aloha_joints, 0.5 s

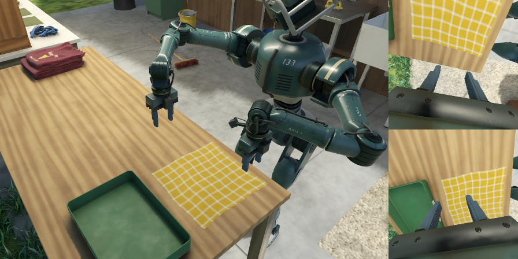R joints 108 26 -107 75 -73 86 -44, 551 -151 261, 2 -1 -100, -100 0 -2, 55. L joints 84 47 -77 111 89 -100 -27, 426 190 219, 0 1 -100, -100 -1 0, 55. Torso joints 425. Base. Camera 1027 609 926, -50 -60 -62, -77 64 0
[1.464, 0.823, -1.351, 1.931, 1.553, -1.737, -0.463, 0.50, 1.889, 0.462, -1.872, 1.310, -1.274, 1.494, -0.771, 0.50, 0.425, 0.000, 0.000, 0.000]

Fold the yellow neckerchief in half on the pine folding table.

[1.464, 0.822, -1.351, 1.931, 1.553, -1.737, -0.462, 0.50, 1.889, 0.463, -1.872, 1.311, -1.274, 1.494, -0.772, 0.50, 0.425, 0.000, 0.015, 0.000]
